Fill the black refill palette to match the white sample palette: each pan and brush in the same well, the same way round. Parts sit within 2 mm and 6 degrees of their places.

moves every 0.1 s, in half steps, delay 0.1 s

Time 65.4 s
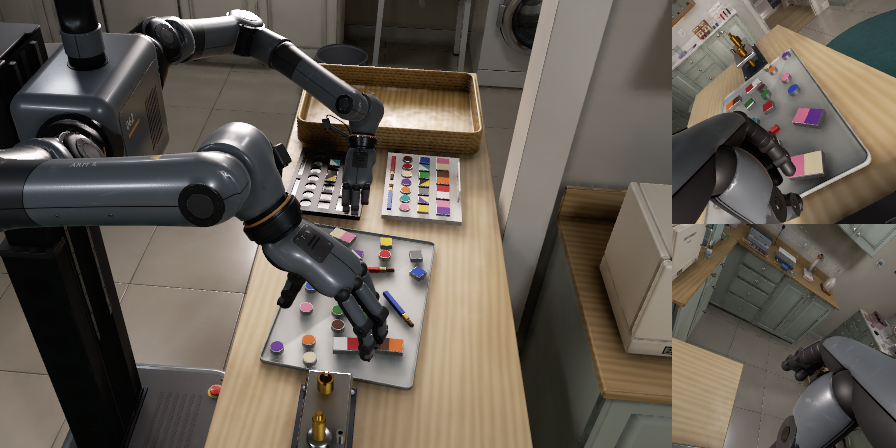C539 R504645390500600500592500460096t517487622i529606623m506607625r482607621e394611399 L516740560499600502508498600017t517470623i525437624m506436624r487460566e449665631

L531500390499494498500r500500501
L529500391497494499500i500498501m500498501
L527504399497494499500
L523510412499494498500
L515516439
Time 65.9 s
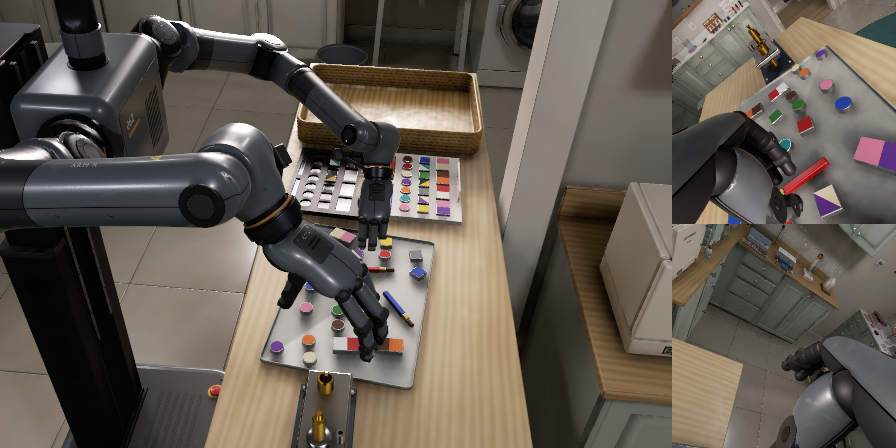C539 R504645389500600500592500460096t517487622i529606623m506607625r482607621e394611399 L524740531499600501502499600019t517471623i525435625m506435625r487460567e463672615

L506522474499498498500
L503520496
L499510503
hold
hold
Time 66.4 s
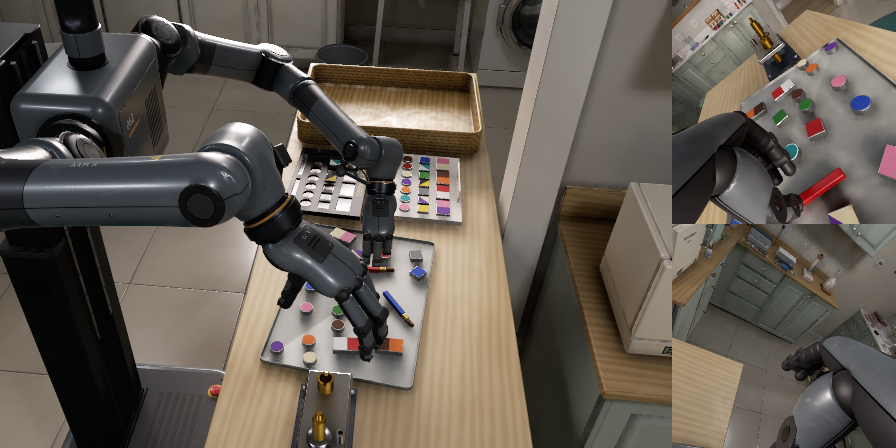C539 R504645390500600500592500460096t517487622i529606623m506607625r482607621e394611399 L525744525500600500501500600019t517471623i525436625m506435625r487460567e466676609

L500500500
L501512502
L504532503502498499500
L503540501t500499500i500502500m500501500
L502536499t500495499i500504499m500503499r500500498e501508490
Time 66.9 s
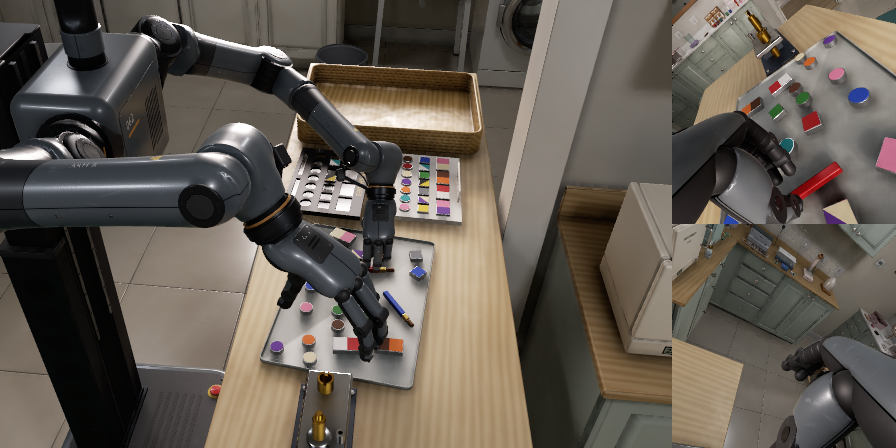C539 R504645390500600500592500460096t517487622i529606623m506607625r482607621e394611399 L526749525500600501500499600019t517471623i525436625m506435625r487460567e466677608

L501526502t500495500i499506499m500505500r500500501
L500514500i499506500m500505500r500500501
Lm500504500r500500501
Lt500502500i500500501m500505500
Li500499500m500505500
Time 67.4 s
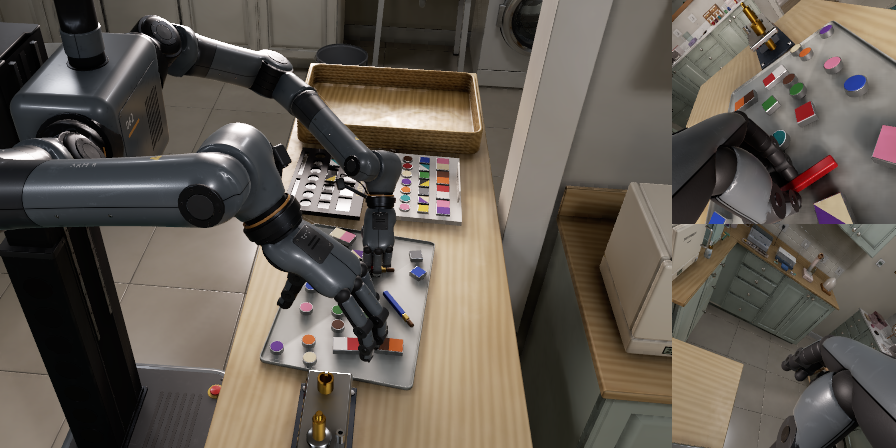C539 R504645389500600500592500460096t517487622i529606623m506607625r482607621e394611399 L526753525500600501500499600009t517467624i524442625m506441624r487460567e467678606

Lt500499500i500502500m500500499
Lt500493499i500504499m500499499r500500498
Lt501491498i500505498m500499499r500500497
Li500504498m500503499r500500497
L499494503i500504499r500500497
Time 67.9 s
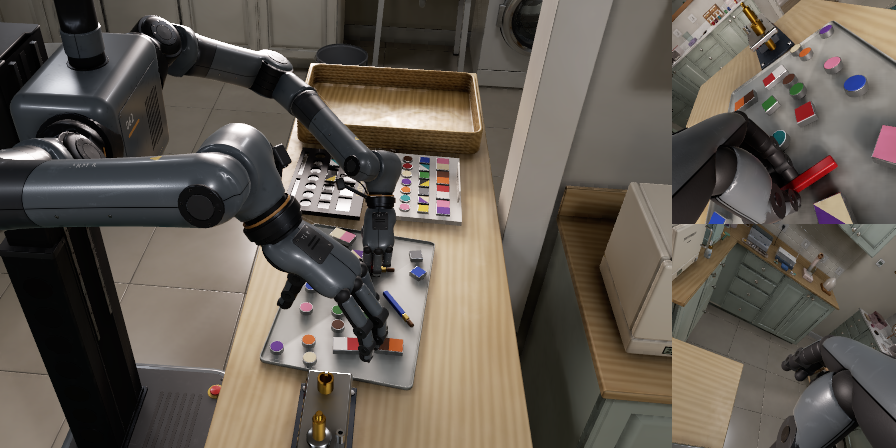C539 R504645389500600500592500460096t517487622i529606623m506607625r482607621e394611399 L526753525500600501500499600008t517466623i524443625m506442624r487460565e467678606

L498480501m500504499r500500497
L496458509500506500500r500500497
L489440526498514501500r500500497
L478442555497526504500
L465460590498542505500
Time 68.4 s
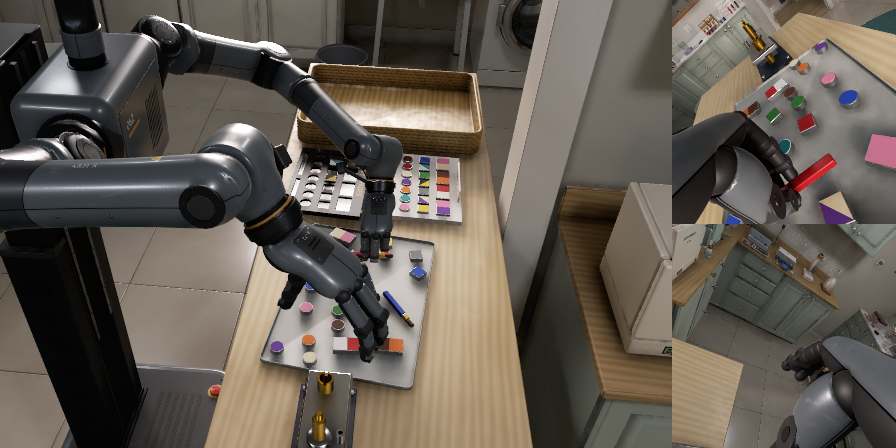C539 R504645389500600500592500460096t517487622i529606623m506607625r482607621e394611399 L524744529500600500507500600007t517466623i524443625m506443624r487460560e466675610

L456478611498554508500t500494499r500499498
L453492617496560509500
L453498619493560508500e481482528
L452502620493560508500e482480526
L452500620495560507500
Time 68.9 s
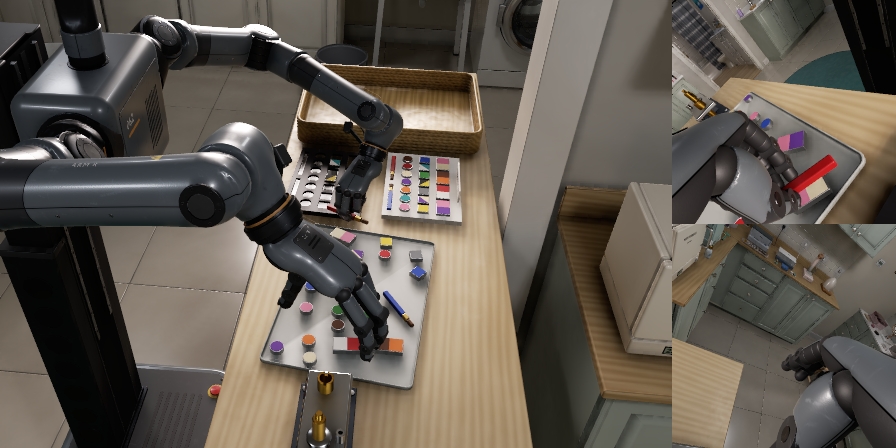C539 R504645390500600500592500460096t517487622i529606623m506607625r482607621e394611399 L512739560494600498555505583007t517467624i524443625m506443624r487459558e459669621

L451500618495560507500
L452500620493558508500
L452500620492558507500
L452500620492560507500e477478524
L451502618492560507500e472478524
